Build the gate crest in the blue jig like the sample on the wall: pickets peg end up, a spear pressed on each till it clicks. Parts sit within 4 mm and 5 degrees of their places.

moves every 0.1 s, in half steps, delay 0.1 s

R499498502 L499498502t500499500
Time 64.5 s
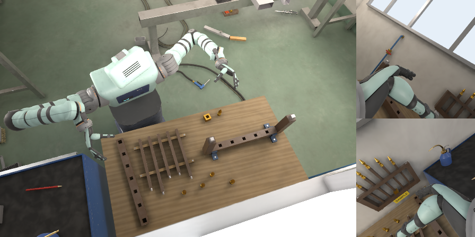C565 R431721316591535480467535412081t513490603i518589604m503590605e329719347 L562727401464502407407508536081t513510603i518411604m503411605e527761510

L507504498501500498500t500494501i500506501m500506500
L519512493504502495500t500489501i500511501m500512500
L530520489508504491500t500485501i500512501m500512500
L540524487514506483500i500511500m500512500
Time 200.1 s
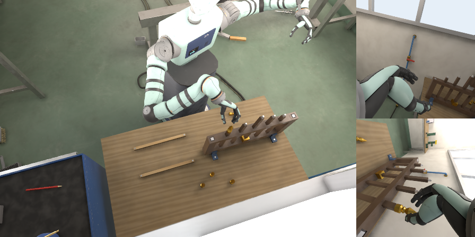C565 R560724350507573432600498508029t510518605i519560605m503561604e473728361 L656711459446550432422500562057t513495604i518426606m504426605e632736553

R414526447490504497500m500499501e406538530
R429538426493504496500t501500500e422546536
R450546414494504498500e444548534
R462550412494502500500e464546530
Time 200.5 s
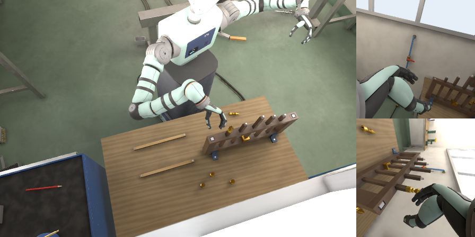C565 R543729341508568427600495506035t512515604i518563605m503563605e454735366 L656711459446550432422500562057t513495604i518426606m504426605e632736553

R468558414494500500500
R473564418
R476574427496496502500m500501500
R480584435495492503500
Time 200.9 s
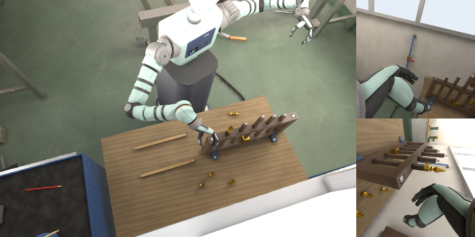C565 R536741322508566425600495506034t513516604i518563605m503562605e448744373 L656711459446550432422500562057t513495604i518426606m504426605e632736553

R484592444496490505500
R491596452497488503500e510538516
R494598458497484503500e515536513
R499598462500482503500e522530508
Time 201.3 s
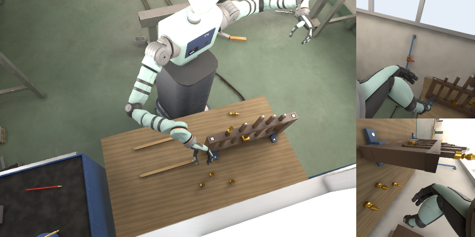C565 R533761309512564424599498514035t513516604i518563605m503563605e448752377 L656711459446550432422500562057t513495604i518426606m504426605e632736553

R503592466500484503500
R506582468499486502500
R507562474499490502500
R504538483
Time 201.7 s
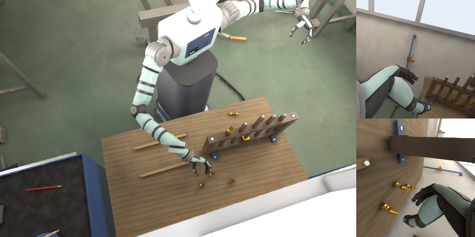C565 R534782300520564426597499526035t513516604i518563605m503563605e454757378 L656711459446550432422500562057t513495604i518426606m504426605e632736553

R502516491
R498502499500500500500
hold
hold
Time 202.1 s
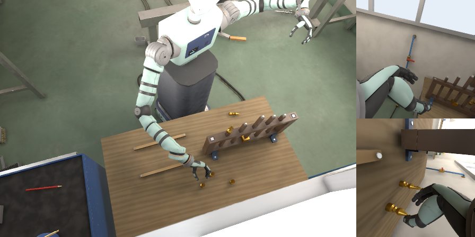C565 R535788298521564427596500528035t513516604i518563605m503563605e457759377 L656711459446550432422500562057t513495604i518426606m504426605e632736553

R501514496
R503530487
R507540480
R508544475500498500500
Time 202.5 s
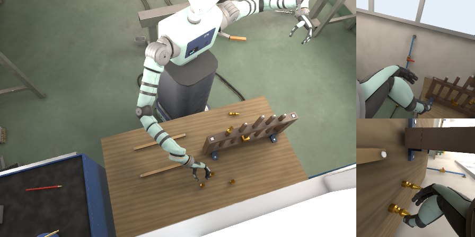C565 R535792296521565427596500528035t513516604i518563605m503563605e460760377 L656711459446550432422500562057t513495604i518426606m504426605e632736553

R505536475
R504524480
R502510489
hold
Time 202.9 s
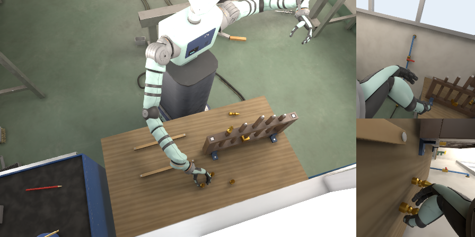C565 R537800291522565427596500529035t513516604i518563605m503563605e468761376 L656711459446550432422500562057t513495604i518426606m504426605e632736553

R499496502
hold
Rt501506500i500496500m500495500
Rt500508501i501496501m500496501
Rt500509500i501493499m500492498
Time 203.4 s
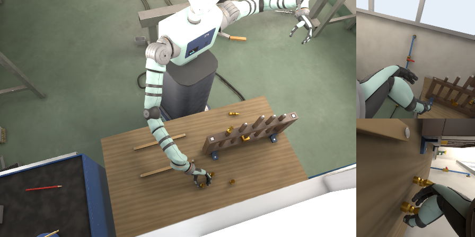C565 R537801290522565427596500529033t513517604i518562605m503562605e469761376 L656711459446550432422500562057t513495604i518426606m504426605e632736553

Rt501510499i500492498m500492497
Rt501512498i499492498m500492497
Rt501512498i499494499m500493498
Rt501513497i500494499m501493497
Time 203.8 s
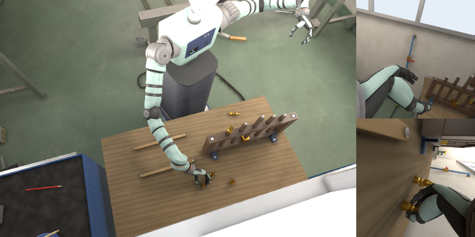C565 R537801290522565427596500529017t513525605i519555604m503554603e469761376 L656711459446550432422500562057t513495604i518426606m504426605e632736553

Rt500513497m501493497
hold
Rt499514496
Rt498514496i499494498
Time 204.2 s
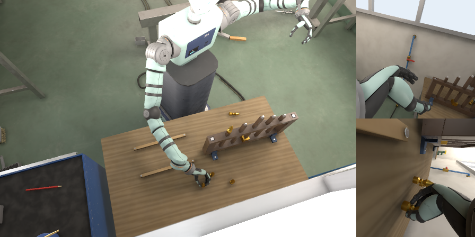C565 R537800290522565427596500529016t513526605i519554605m503553603e469761376 L656711459446550432422500562057t513495604i518426606m504426605e632736553

hold
hold
R497478500
R499456502
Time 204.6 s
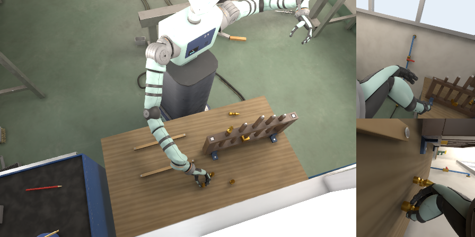C565 R537801290522565427596500529015t512526605i519554604m503553603e469761376 L656711459446550432422500562057t513495604i518426606m504426605e632736553

R502436501
R506422500
R517408502499498502500
R530400505500498503500
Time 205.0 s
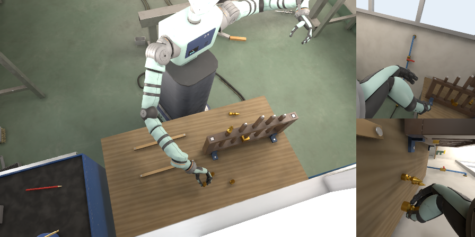C565 R538788290522565427596500529015t512526605i519554604m503553603e465757374 L656711459446550432422500562057t513495604i518426606m504426605e632736553

R539398513503498503500
R541400522503500503500
R542404534505502504500
R542408544507502504500
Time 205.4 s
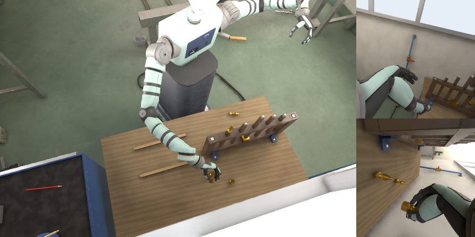C565 R546767293521566428596502529015t512526605i519554604m503553603e466747368 L656711459446550432422500562057t513495604i518426606m504426605e632736553

R542412552507502504500
R541416556507504504500
R543418561506504502500
R544420562506502502500
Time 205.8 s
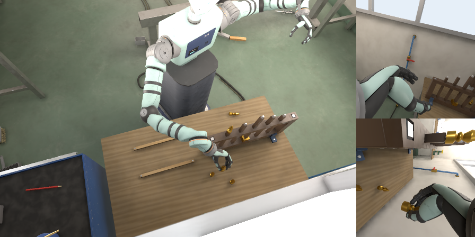C565 R555748303517570431596504527015t512526605i519554604m503553603e469738364 L656711459446550432422500562057t513495604i518426606m504426605e632736553

R545424565
R545428568503498500500
R545430570504496498500
R545434573
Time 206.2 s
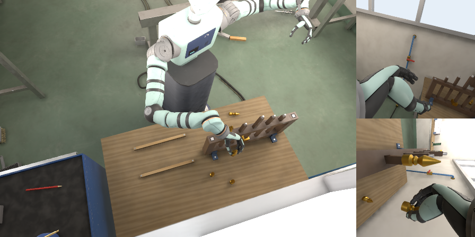C565 R566732317515572432596505526015t512526605i519554604m503553603e476729361 L656711459446550432422500562057t513495604i518426606m504426605e632736553

R543442579501498498500
R538448585501498498500e541476498
R529462586503498497500
R523478581
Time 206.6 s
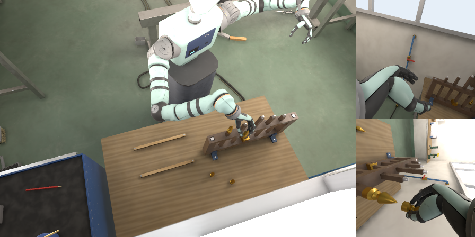C565 R576719335517573434596503528015t511526605i519554604m503553603e484722359 L656711459446550432422500562057t513495604i518426606m504426605e632736553

R514500557
R505512534501500498500
R501512514
R497502503
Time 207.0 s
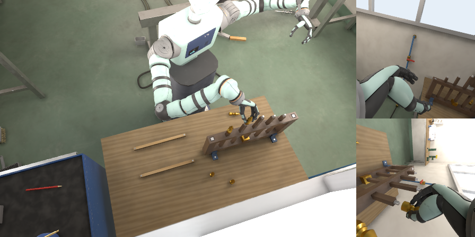C565 R580719348518573434596502528015t511526605i519554604m503553603e488721360 L656711459446550432422500562057t513495604i518426606m504426605e632736553

hold
hold
R496500502500498497500
R494502500497500495500
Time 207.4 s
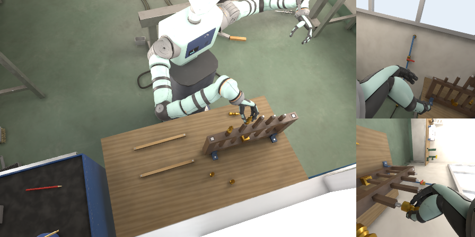C565 R580719348518573434596502528015t511526605i519554604m503553603e488721360 L656711459446550432422500562057t513495604i518426606m504426605e632736553

R494506498497500495500
R494508498497500497500
R496510499497500497500
R496512502
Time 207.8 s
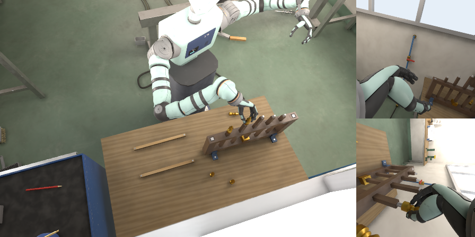C565 R580721348520571433596499528015t511526605i519554604m503553603e487724360 L656711459446550432422500562057t513495604i518426606m504426605e632736553

R497512503
R497510500
R497506500
hold
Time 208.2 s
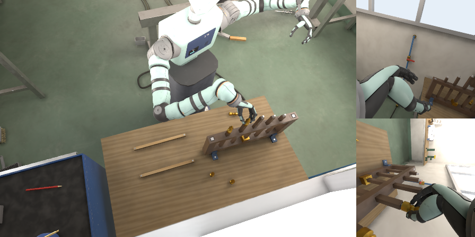C565 R580724348521571433596499529015t511526605i519554604m503553603e486726360 L656711459446550432422500562057t513495604i518426606m504426605e632736553

hold
R496496502t500511497i500496499m500495498
Rt500504499i500499499m500498499
R496494502t500499500i500501500m500501500
R495492506t500499500i500501500m500501500
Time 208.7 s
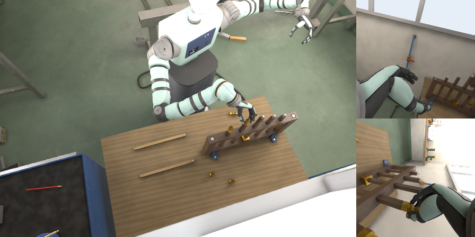C565 R580724348521571433596499529016t511525605i519554604m503554603e486726360 L656711459446550432422500562057t513495604i518426606m504426605e632736553

R492484512t500498500i500502500m500502500
R489472519t500498500i500503500m500502500
R477456527t500493499i500506500m500506500
R459444526502500501500t501491499i499508501m500508501
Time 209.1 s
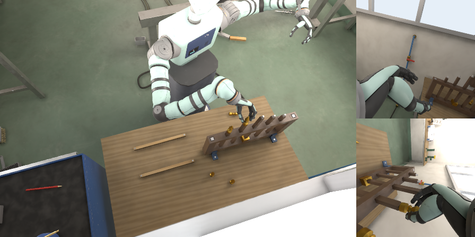C565 R579721350521571433596499529021t511523605i519557604m503556603e485724360 L656711459446550432422500562057t513495604i518426606m504426605e632736553

R436452495503502503500t501494499i499505501m500506501
R415470461503502503500i499502501m500502502e431488501
R407488439503502503500m500500501e421506506
R412504430503502503500i500499500
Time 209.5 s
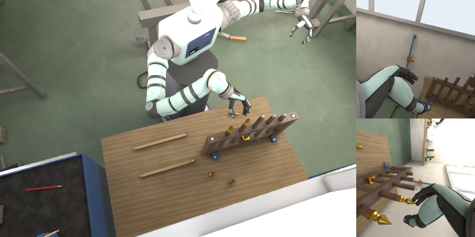C565 R566712350519572433596500528035t512516604i518563605m503563605e475717359 L657711459446550432422500562057t513495604i518426606m504426605e632736553

R428528427502504504500
R445550429499504504500
R467570434497504503500
R483584440497504503500
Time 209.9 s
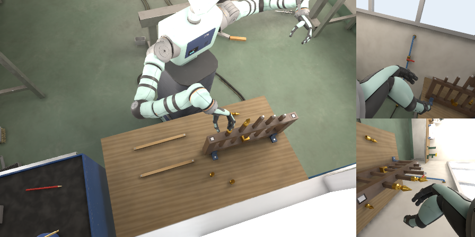C565 R551718334517573434597502526035t512516604i518563605m503563605e460722362 L656711459446550432422500562057t513495604i518426606m504426605e632736553

R491590442e500564513
R497590442500502500500
R499590443503500500500
R499590443504498498500
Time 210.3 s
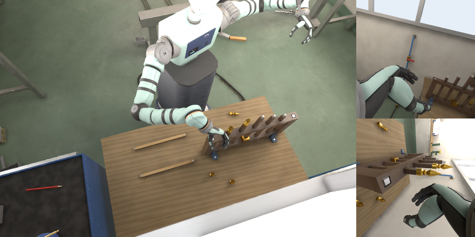C565 R548738321515573433597503524035t512516604i518563605m503563605e459735365 L656711459446550432422500562057t513495604i518426606m504426605e632736553

R497592448505498497500
R498594456505498497500
R497598476503498497500
R498602496498498499500
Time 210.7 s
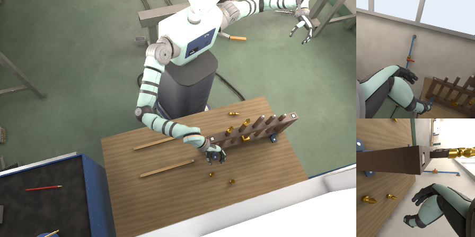C565 R548759309517576437596500526035t512516604i518563605m503563605e462745368 L656711459446550432422500562057t513495604i518426606m504426605e632736553

R498596514496498499500e503558534
R499584526494498498500
R500564518496498499500
R502544504497498500500
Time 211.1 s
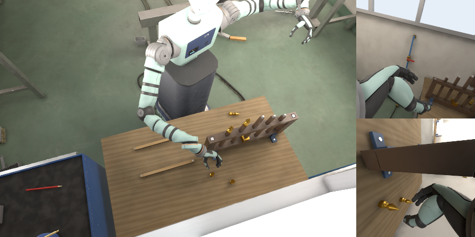C565 R548781311519574436596499528035t512516604i518563605m503563605e461757375 L656711459446550432422500562057t513495604i518426606m504426605e632736553

R503520500
R500504500
hold
hold
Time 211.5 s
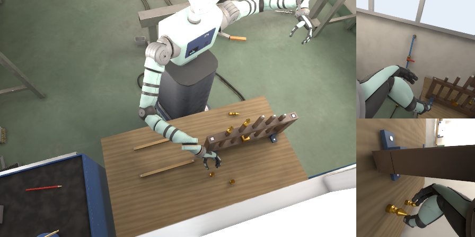C565 R549787311519573435596500529035t512516604i518563605m503563605e462760377 L656711459446550432422500562057t513495604i518426606m504426605e632736553

hold
hold
R501514496
R502532489
R504544483
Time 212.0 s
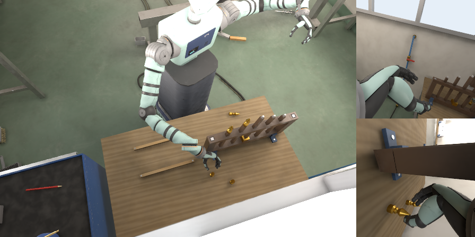C565 R549789310520573435596500529035t512516604i518563605m503563605e463760377 L656711459446550432422500562057t513495604i518426606m504426605e632736553

R505548478500502500500
R505540478
R504526483
R502510491497500500500
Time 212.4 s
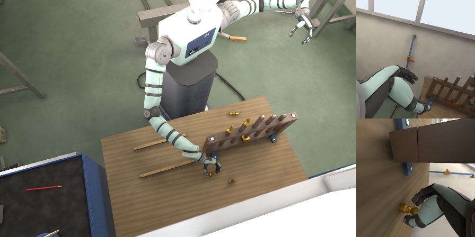C565 R550799305519574435596500528035t512516604i518563605m503563605e469762377 L656711459446550432422500562057t513495604i518426606m504426605e632736553

R498500499
hold
hold
Rt501506500i500495500m500495500
Rt500507501i501496501m500496501
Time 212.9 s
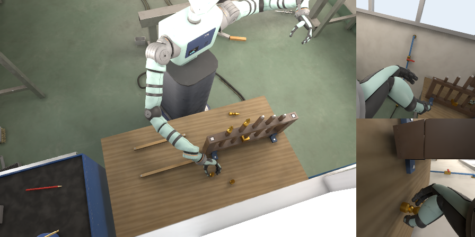C565 R551800305519573434596500528035t512516604i518563605m503563605e470762377 L656711459446550432422500562057t513495604i518426606m504426605e632736553

Rt501509500i501492499m500492498
Rt501510499i500492498m500492497
Rt502511499i499492498m500492497
Rt501511499i499492498m500493498
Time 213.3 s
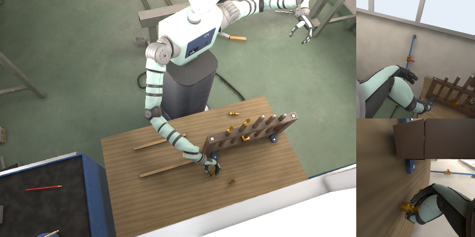C565 R551800305519573434596500528018t513524605i519555605m503555604e470762377 L656711459446550432422500562057t513495604i518426606m504426605e632736553

Rt501513497i499492497m501493497
Rt500513497m501493496
Rt499514497
Ri500493498m500494497
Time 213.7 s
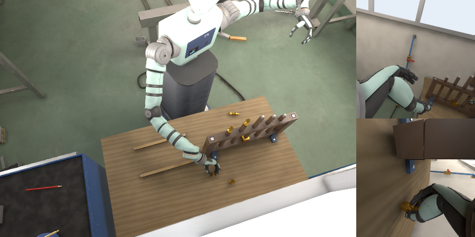C565 R551800305519573434596500528015t513525606i518553604m504552603e470762377 L656711459446550432422500562057t513495604i518426606m504426605e632736553

hold
hold
R497480500
R498458499
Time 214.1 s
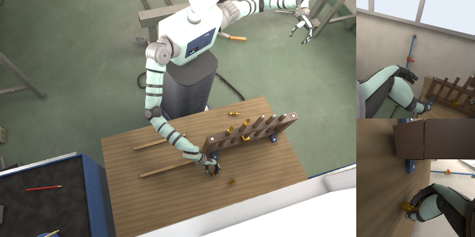C565 R551800305519573434596500528015t512524606i519553604m503551602e470762377 L656711459446550432422500562057t513495604i518426606m504426605e632736553

R501434498503500500500
R506416500
R514402499507498501500
R523394498511496499500
